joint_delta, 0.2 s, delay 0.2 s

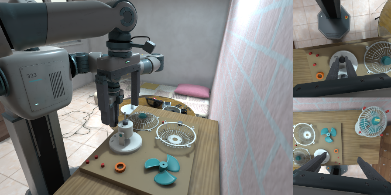R joints 116 18 -92 86 -66 97 -111, 596 -36 363, 0 0 -100, 0 -100 0, 128. L joints 91 40 -89 141 92 -90 112, 385 153 137, -1 0 -100, -18 98 0, 24. Torso joints 671. Base. Camera 889 -386 611, -46 79 -41, 85 52 3

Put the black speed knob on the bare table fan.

L441499461495412513497476 B500500500
